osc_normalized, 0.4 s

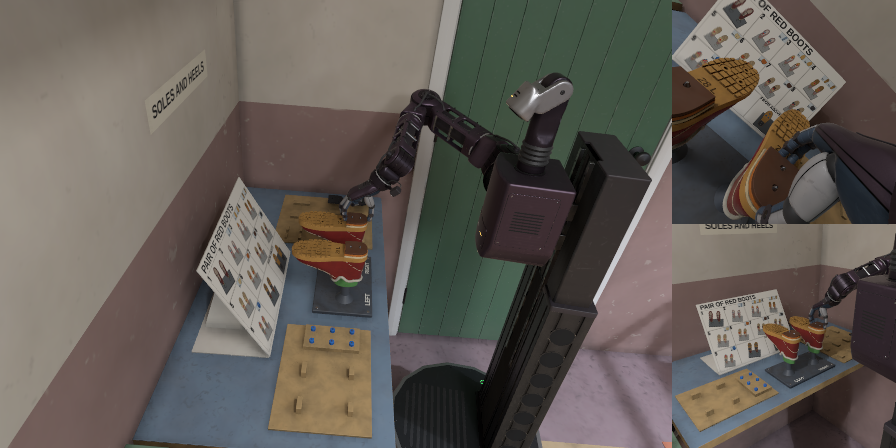R 449 -94 955, 0 0 -100, 99 13 0, 54, tips 12 6 104, 20 72 105, 5 72 105, -8 36 47, -18 35 43. Base. Camera 350 1012 1676, 12 -82 -56, -98 -18 6

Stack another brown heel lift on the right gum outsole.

[0.002, 0.002, -0.003, 0.000, 0.000, 0.000, -0.38, -0.006, -0.115, 0.008, 0.004, 0.072, 0.002, 0.001, 0.060, 0.006, 0.000, 0.000, 0.000, 0.000, 0.000, 0.000, 0.000, 0.000, 0.000]
